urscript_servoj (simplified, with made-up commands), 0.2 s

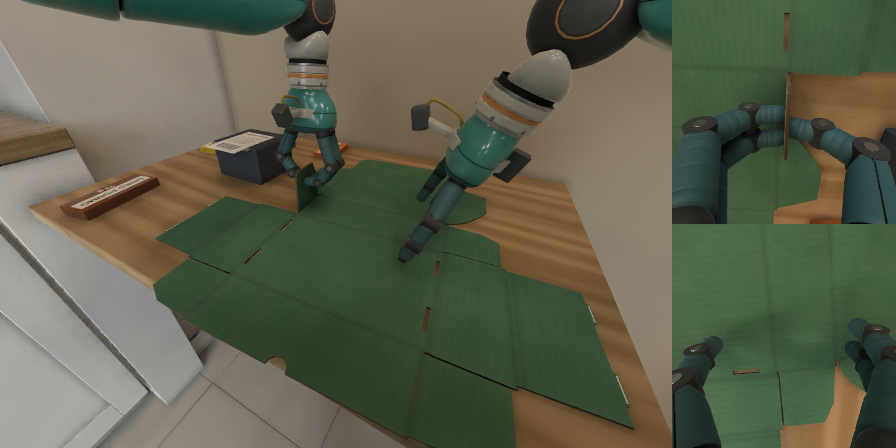R joints 75 43 -68 93 76 -64 79, 507 -36 39, 14 33 -93, 96 -26 5, 118, tips 0 -68 145, 12 67 147, -12 68 147. L joints 83 31 -66 53 80 -90 -67, 580 147 41, -10 2 -99, 24 97 0, 0, tips 0 9 129, 12 -6 130, -12 -5 130. Torso joints 471. Base. Head 12 35. Camera 194 18 239, 80 17 -57, 21 -98 0
right: servoj([1.3062, 0.7472, -1.1847, 1.6236, 1.3179, -1.1255, 1.3743])
right: rq_move(16)
right: set_thumb([0.000, -0.068, 0.145])
right: set_index([0.012, 0.067, 0.147])
right: set_middle([-0.012, 0.068, 0.147])
left: servoj([1.4509, 0.5487, -1.1472, 0.9190, 1.4035, -1.5653, -1.1722])
left: rq_move(255)
left: set_thumb([0.000, 0.009, 0.129])
left: set_index([0.012, -0.006, 0.130])
left: set_middle([-0.012, -0.005, 0.130])
set_torso([0.471])
set_base([0.000, 0.000, 0.0000])
set_head([0.2081, 0.6105])

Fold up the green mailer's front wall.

right: servoj([1.3020, 0.7459, -1.1885, 1.6655, 1.2903, -1.1313, 1.4313])
right: rq_move(15)
right: set_index([0.012, 0.067, 0.146])
right: set_middle([-0.012, 0.067, 0.147])
left: servoj([1.4317, 0.5865, -1.1435, 0.9940, 1.4025, -1.5700, -1.1524])
left: set_thumb([0.000, -0.003, 0.121])
left: set_index([0.012, 0.005, 0.124])
left: set_middle([-0.012, 0.006, 0.124])
